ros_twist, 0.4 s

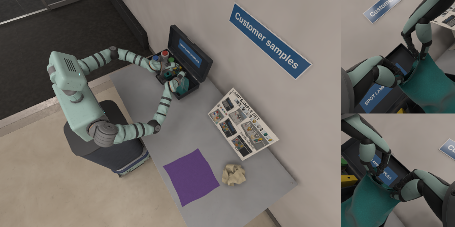R 696 -44 201, 53 24 -81, 79 22 58, 0, tips 13 29 105, 19 42 106, 5 42 106. L 696 32 194, 53 -24 -81, -78 22 -58, 0, tips 13 -37 102, 18 -47 105, 4 -46 104. Base. Camera 180 -656 1207, 23 37 -90, 82 -57 -2

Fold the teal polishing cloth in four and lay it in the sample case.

right_twist: {linear: {x: -0.016, y: -0.035, z: 0.025}, angular: {x: 0.00, y: 0.08, z: 0.00}}
right_gripper: {position: 0.000}
right_thumb: {thumb_x: 0.000, thumb_y: 0.000, thumb_z: 0.000}
right_index: {index_x: 0.000, index_y: 0.000, index_z: 0.000}
right_middle: {middle_x: 0.000, middle_y: 0.000, middle_z: 0.000}
left_twist: {linear: {x: -0.015, y: -0.036, z: 0.013}, angular: {x: 0.00, y: 0.08, z: 0.01}}
left_gripper: {position: 0.000}
left_thumb: {thumb_x: 0.000, thumb_y: 0.000, thumb_z: 0.000}
left_index: {index_x: 0.000, index_y: 0.000, index_z: 0.000}
left_middle: {middle_x: 0.000, middle_y: 0.000, middle_z: 0.000}
cmd_vel: {linear: {x: 0.000, y: 0.000}, angular: {z: 0.000}}
